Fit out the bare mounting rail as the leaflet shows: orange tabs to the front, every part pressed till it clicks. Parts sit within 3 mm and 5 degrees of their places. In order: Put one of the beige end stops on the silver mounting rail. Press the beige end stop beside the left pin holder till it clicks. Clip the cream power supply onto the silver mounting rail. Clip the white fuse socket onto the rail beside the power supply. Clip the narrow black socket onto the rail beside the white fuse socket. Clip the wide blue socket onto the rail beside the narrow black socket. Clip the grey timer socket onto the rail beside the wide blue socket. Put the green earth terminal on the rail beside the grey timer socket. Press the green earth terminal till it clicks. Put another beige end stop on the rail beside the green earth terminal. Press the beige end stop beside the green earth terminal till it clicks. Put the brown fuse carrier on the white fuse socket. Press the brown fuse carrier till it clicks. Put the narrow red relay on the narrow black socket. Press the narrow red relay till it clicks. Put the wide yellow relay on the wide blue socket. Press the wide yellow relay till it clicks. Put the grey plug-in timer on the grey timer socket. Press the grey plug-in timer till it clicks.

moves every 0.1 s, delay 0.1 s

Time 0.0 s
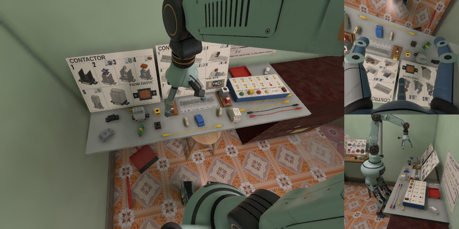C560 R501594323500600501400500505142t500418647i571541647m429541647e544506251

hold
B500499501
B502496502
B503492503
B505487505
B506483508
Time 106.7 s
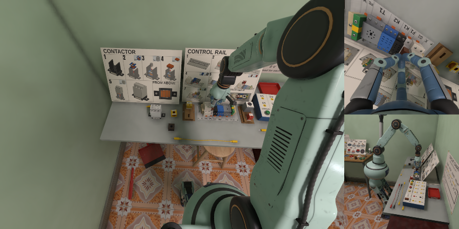C560 R552650356500600501400500505000t500492648i507504648m494503648e550526294

hold
hold
hold
R500502499t500505497m506498497
R500497500500500499500t500502497i497498498m503500498
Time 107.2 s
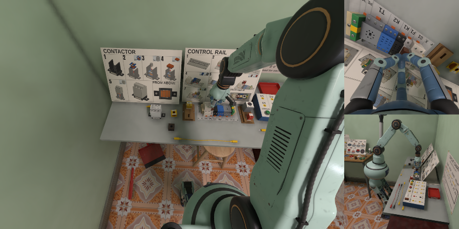C560 R552650356500600501400500505000t500493648i507504647m494503647e550526293

R502495500500502499500t500497498i500500499m499502499
R505495498500505500500t500494499i502501499m495503499
R515494495499513501500i502502500
R524491492498521500500t500493500i505503500m493504500
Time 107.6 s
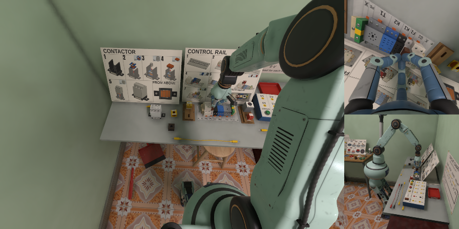C560 R555648354500600500401500514005t500488646i508505646m491506646e551525292

R533490489498529500500t500486501i513508501m487508501
R539492486498535501500t500488500m489506500
R541495485498537501500
R542498485498538501500i504502500
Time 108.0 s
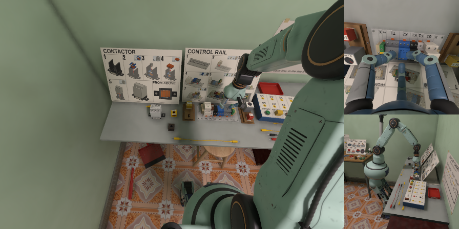C560 R571645349498600498419500559031t500476646i520512647m480512646e558523288

R542499485498538502500m499500500
R542500485498538502500
R542503485498538502500
R541506486499537502500t500501500
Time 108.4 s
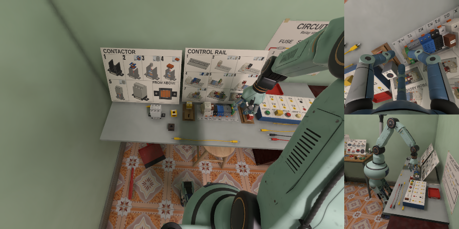C560 R589645342493600498465500593033t500475646i521512647m479512646e567523286

R536507487499532502500
R529507490499525501500
R518506494500516501500
R509504497500508500500
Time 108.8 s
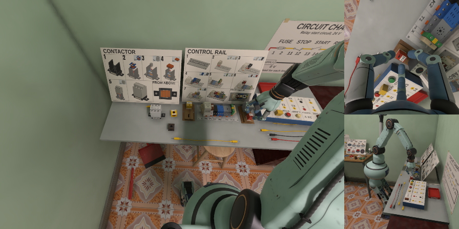C560 R602648338490599500502500600032t500476646i521512647m479512646e574525286

hold
hold
R500500500500500500500
hold
